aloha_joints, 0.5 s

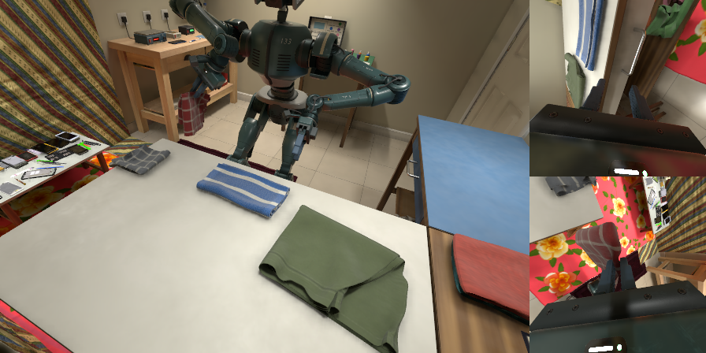R joints 121 11 -118 88 -76 104 -108, 474 -143 933, 7 -60 -80, -15 -80 58, 11. L joints 70 71 -94 134 13 -64 -4, 470 259 795, 81 1 -58, -58 -1 -81, 43. Torso joints 255. Base. Camera 1205 416 1275, -74 -27 -62, -39 92 7
[1.217, 1.235, -1.647, 2.335, 0.221, -1.111, -0.065, 0.39, 2.115, 0.194, -2.068, 1.540, -1.335, 1.812, -1.885, 0.10, 0.255, 0.000, 0.000, 0.000]

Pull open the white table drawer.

[1.012, 1.059, -1.741, 2.146, -0.297, -1.131, 0.224, 0.40, 2.114, 0.194, -2.068, 1.540, -1.335, 1.812, -1.885, 0.08, 0.255, 0.000, 0.000, 0.000]
